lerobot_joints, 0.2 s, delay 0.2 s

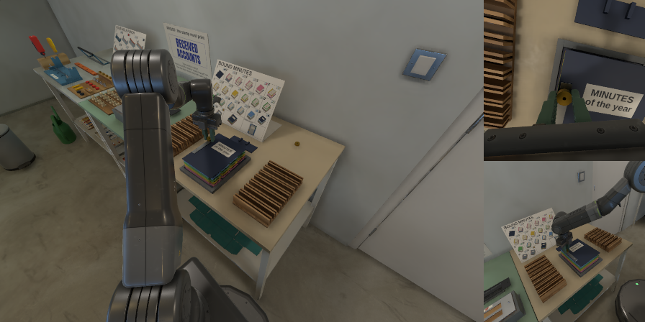R joints 40 55 57 0 67 -153, 509 -464 877, 0 0 -100, -92 -40 0, 22. Torso joints 419. Base. Head -44 45. Camera -110 -59 1462, 50 -49 -71, -70 -72 0
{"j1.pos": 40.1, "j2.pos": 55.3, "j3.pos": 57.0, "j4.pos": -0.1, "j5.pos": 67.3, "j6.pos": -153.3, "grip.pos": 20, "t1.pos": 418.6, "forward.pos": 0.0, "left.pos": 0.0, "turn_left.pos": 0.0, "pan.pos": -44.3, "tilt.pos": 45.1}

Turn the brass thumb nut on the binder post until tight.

{"j1.pos": 40.0, "j2.pos": 55.5, "j3.pos": 56.8, "j4.pos": -0.2, "j5.pos": 67.6, "j6.pos": -107.7, "grip.pos": 0, "t1.pos": 418.6, "forward.pos": 0.0, "left.pos": 0.0, "turn_left.pos": 0.0, "pan.pos": -44.2, "tilt.pos": 45.1}
